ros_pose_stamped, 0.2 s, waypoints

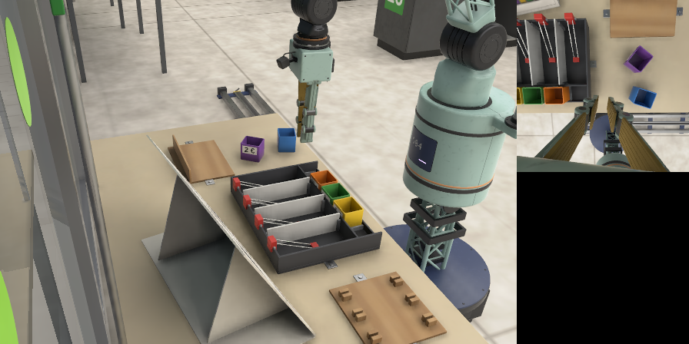R 602 69 119, 1 2 -100, -16 -99 -2, 24. Camera 1158 1164 754, -30 -79 -53, -94 35 1
pose: {position: {x: 0.6022, y: 0.0685, z: 0.1191}, orientation: {x: -0.997, y: 0.078, z: -0.002, w: 0.009}}
gripper: {position: 0.0241}

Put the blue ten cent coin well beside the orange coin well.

pose: {position: {x: 0.5984, y: 0.0149, z: 0.1181}, orientation: {x: -0.994, y: 0.113, z: -0.001, w: 0.000}}
